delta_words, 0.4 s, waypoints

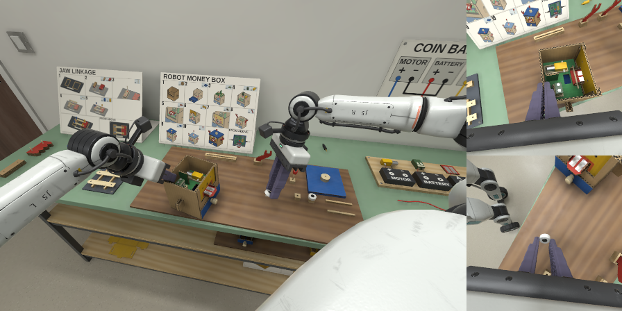R 116 470 398, -19 97 -15, -18 11 98, 23. L -184 437 422, 23 82 52, 92 0 -40, 3. Base. Head -39 40. Camera 558, 0 64 77, 100 0 0

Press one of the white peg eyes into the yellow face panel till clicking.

R left 54 up 8 near 15 tipnear 11 cw 17 tipleft 16 close 22 L right 0 close 3 B500500500
